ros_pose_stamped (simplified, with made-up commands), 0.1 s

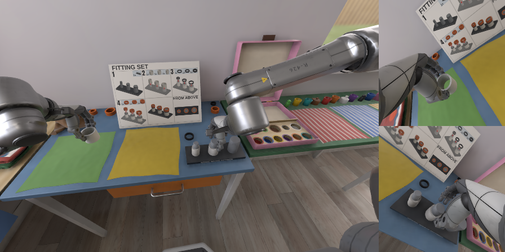R 480 -162 837, 1 1 -100, 100 0 1, 49, tips 13 18 134, 26 84 135, 7 84 135, -11 43 71. L 555 313 880, 0 0 -100, -100 0 0, 40, tips 14 -22 134, 26 -79 135, 7 -76 135, -11 -46 61. Base. Head -8 42. Camera 137 -11 1244, 73 -10 -67, -14 -99 0
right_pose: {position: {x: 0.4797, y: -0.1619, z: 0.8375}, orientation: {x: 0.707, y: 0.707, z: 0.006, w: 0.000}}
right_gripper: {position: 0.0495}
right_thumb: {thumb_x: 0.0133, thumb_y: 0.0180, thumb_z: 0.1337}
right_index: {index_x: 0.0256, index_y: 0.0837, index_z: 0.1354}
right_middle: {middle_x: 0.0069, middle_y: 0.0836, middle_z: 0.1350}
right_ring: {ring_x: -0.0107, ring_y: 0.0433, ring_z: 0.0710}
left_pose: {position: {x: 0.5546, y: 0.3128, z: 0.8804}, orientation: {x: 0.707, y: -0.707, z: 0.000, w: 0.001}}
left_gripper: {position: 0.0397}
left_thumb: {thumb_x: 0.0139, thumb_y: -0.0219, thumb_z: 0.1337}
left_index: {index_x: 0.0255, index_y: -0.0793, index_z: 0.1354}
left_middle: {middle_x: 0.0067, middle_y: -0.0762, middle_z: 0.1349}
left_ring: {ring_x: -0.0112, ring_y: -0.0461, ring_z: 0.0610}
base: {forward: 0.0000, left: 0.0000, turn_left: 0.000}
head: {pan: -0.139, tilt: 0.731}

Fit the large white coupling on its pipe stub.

right_pose: {position: {x: 0.4878, y: -0.1659, z: 0.8661}, orientation: {x: 0.707, y: 0.707, z: 0.005, w: -0.001}}
right_gripper: {position: 0.0496}
right_thumb: {thumb_x: 0.0131, thumb_y: 0.0181, thumb_z: 0.1337}
right_index: {index_x: 0.0256, index_y: 0.0845, index_z: 0.1354}
right_middle: {middle_x: 0.0070, middle_y: 0.0843, middle_z: 0.1349}
right_ring: {ring_x: -0.0107, ring_y: 0.0430, ring_z: 0.0713}
left_pose: {position: {x: 0.5491, y: 0.2850, z: 0.8845}, orientation: {x: 0.707, y: -0.707, z: 0.000, w: 0.001}}
left_gripper: {position: 0.0249}
left_thumb: {thumb_x: 0.0154, thumb_y: -0.0654, thumb_z: 0.1172}
left_index: {index_x: 0.0226, index_y: -0.0522, index_z: 0.1274}
left_middle: {middle_x: 0.0061, middle_y: -0.0570, middle_z: 0.1275}
left_ring: {ring_x: -0.0112, ring_y: -0.0471, ring_z: 0.0599}
head: {pan: -0.136, tilt: 0.730}
